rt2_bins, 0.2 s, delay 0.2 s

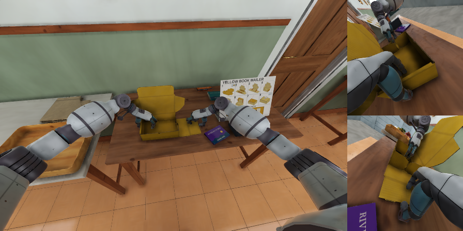R 692 -248 784, 5 13 -99, 29 95 14, 28, tips 23 24 134, 25 91 135, 8 55 93. L 712 102 805, 0 4 -100, 2 100 4, 60, tips 21 -18 153, 30 -97 154, 6 -99 154. Base. Head -9 47. Camera 182 -12 1460, 68 -10 -73, -15 -99 0

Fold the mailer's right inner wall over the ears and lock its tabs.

0 128 129 135 128 128 128 225 128 128 128 128 128 128 128 128 128 128 128 128 128 128 128 114 128 128 128 128 128 128 128 128 128 128 128 128 128 128
